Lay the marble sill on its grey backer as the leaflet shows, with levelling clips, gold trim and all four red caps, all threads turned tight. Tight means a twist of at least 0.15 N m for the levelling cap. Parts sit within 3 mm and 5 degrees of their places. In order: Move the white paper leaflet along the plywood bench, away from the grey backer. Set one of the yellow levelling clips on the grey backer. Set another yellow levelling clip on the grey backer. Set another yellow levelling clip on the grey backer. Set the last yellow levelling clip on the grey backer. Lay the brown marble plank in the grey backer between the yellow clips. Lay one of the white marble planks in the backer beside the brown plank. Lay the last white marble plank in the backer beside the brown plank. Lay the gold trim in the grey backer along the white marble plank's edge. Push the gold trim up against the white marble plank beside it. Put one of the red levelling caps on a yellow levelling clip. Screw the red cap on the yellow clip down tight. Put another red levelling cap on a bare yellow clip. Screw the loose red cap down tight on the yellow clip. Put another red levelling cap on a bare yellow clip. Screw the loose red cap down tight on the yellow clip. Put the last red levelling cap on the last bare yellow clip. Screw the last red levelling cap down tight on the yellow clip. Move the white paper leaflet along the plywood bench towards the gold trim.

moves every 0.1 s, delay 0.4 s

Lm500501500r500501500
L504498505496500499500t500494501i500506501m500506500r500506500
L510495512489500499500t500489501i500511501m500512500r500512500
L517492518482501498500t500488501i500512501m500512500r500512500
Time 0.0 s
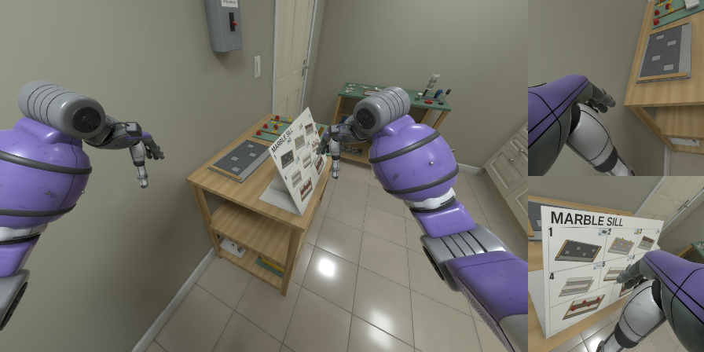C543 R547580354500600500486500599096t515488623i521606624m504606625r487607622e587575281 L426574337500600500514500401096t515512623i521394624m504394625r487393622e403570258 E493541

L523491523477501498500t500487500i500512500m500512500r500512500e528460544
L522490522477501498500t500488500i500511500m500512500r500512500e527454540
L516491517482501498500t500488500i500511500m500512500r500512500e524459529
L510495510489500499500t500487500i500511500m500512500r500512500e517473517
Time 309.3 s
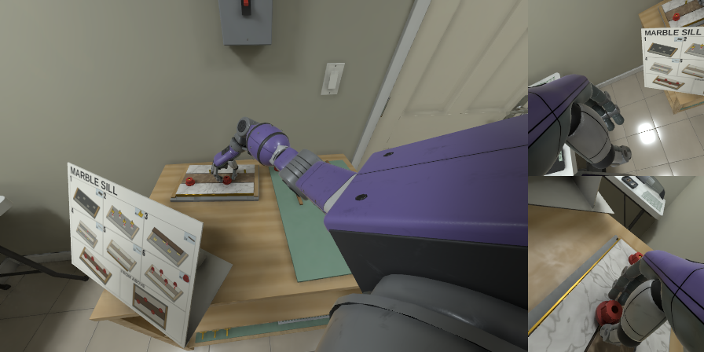C543 R462619378500600500402500479034t515522624i524571625m506571625r490540566e525568325 L363507246515591461532458415030t515476625i523431625m506431625r490460566e415490212 E451541

R500501502501503500500t500511500i500490500m500490500
R500501501501505500500t500506500i500495500m500495500
R501501500500507500500t501504500i500499500r500500499
R500501500500511500500t501508498i499497499m500497499r500500497
R500501500500518500500t502513497i499494499m499494498
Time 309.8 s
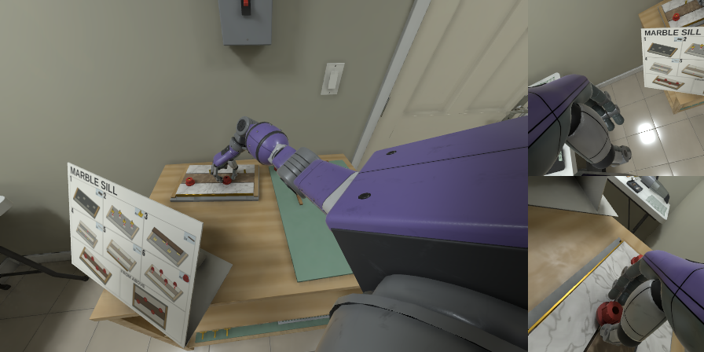C543 R462619378500600500402500478033t515523624i524570625m506570625r490540566e523567325 L363507246515591461532458415030t515476625i523431625m506431625r490460566e414490212 E451541

R500501500500532500500r500500497
R500501500500545501500t502512496i499494498m500494498r500500497e526529482
R500501499500553501500t502513496i499493498e513533475
R499501500500556500500r500500497
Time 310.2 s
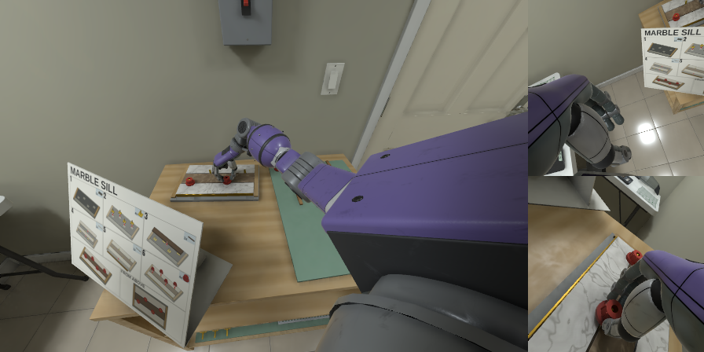C543 R462620378500600500401500489020t515530624i524565625m506565625r490540565e527570324 L363507246515591461532458415030t515476625i523431625m506431625r490460566e414490212 E451541

R499501501500557500500
R499501501501560500500r500501497
R500501501501561500500
R500501501501561500500
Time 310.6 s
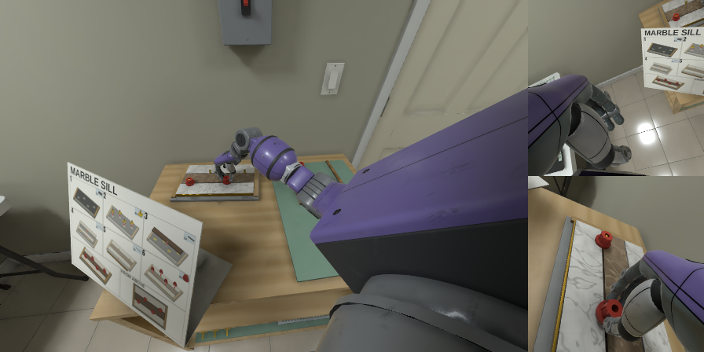C543 R462620378500600500412500547017t514532624i524564625m506563624r490540561e535582317 L363507246515591461532458415030t515476625i523431625m506431625r490460566e414490213 E451541

R500501502500560499500r500501498
R500501502500559499500
R500501501500552499500e451469506
R500500501500545498500
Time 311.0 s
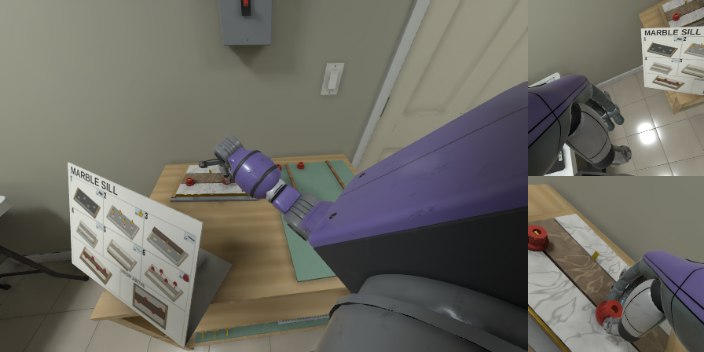C543 R462620378499600500479500598017t514531624i524563625m506562624r490541558e525589308 L363507246515591461532458415030t515476625i523431625m506431625r490460566e414491213 E451541

R501500501500540498500
R501500501500526499500t506514496i499497499m500497499r499501500
hold
R501500501
